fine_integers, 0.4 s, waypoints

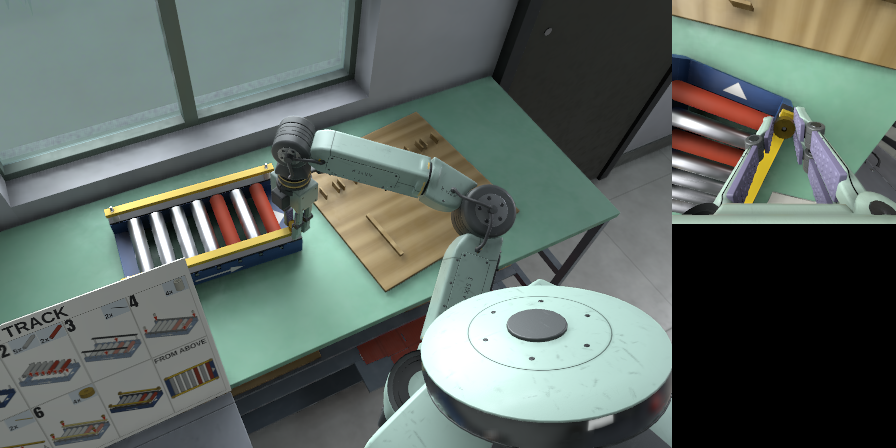R 674 -100 101, 0 0 -100, -100 -6 0, 24. Base. Camera 132 344 1083, 40 -42 -81, -67 -74 5
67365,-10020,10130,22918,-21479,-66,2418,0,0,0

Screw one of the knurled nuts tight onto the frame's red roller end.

67397,-10051,10266,14077,-28122,-84,1417,-3,3,1
